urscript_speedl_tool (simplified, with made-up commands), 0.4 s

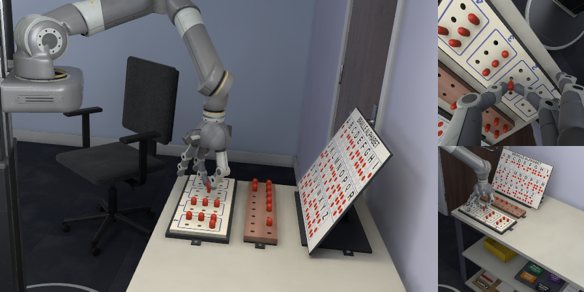R 10 533 1259, 0 100 0, -64 0 77, 9, tips 0 -18 175, 30 98 176, 0 15 178, -30 102 173. Camera 1426, 2 32 95, 100 -7 0

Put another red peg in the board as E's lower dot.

speedl(in_tool([0.007, 0.002, 0.020, 0.00, 0.00, 0.00]), a=5)
rq_move(255)
set_thumb([0.000, 0.000, 0.000])
set_index([0.000, -0.005, 0.002])
set_middle([0.000, 0.000, 0.000])
set_ring([0.000, -0.010, 0.006])
